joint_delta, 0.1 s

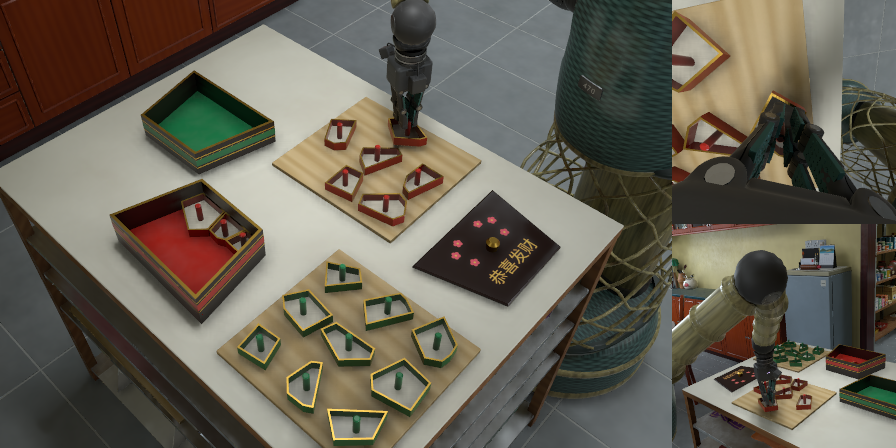R joints 146 44 27 138 -73 -53 168, 497 -224 64, -1 0 -100, -98 19 1, 11. Torso joints 567. Base. Camera 1272 717 1049, -36 -57 -74, -84 54 0

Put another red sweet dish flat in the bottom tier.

R526506522481553464460489 B500500500
